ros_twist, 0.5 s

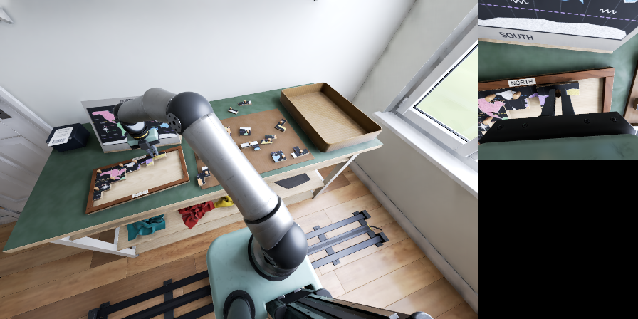R 568 371 49, 0 0 -100, 4 -100 0, 10. Base. Camera 3 128 631, 57 -18 -80, -30 -95 0

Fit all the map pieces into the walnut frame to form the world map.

twist: {linear: {x: 0.003, y: 0.003, z: -0.018}, angular: {x: 0.00, y: 0.00, z: 0.00}}
gripper: {position: 0.000}
cmd_vel: {linear: {x: 0.000, y: 0.000}, angular: {z: 0.000}}
